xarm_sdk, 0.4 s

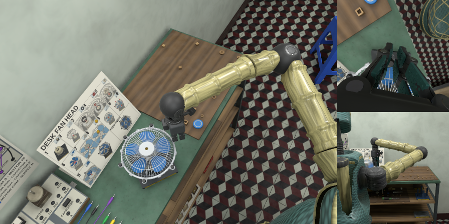R 655 -40 176, 1 -1 -100, -84 54 -1, 12. Base. Camera 246 274 1201, 43 -30 -85, -71 -70 -11
arm.set_servo_cartesian([655.2, -39.6, 175.7, -179.4, -0.1, -122.4])
arm.set_gripper_position(93)
base.move(0.0, 0.0, 0.0)

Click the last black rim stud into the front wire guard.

arm.set_servo_cartesian([654.8, -39.6, 165.3, -179.5, 0.0, -122.5])
arm.set_gripper_position(0)
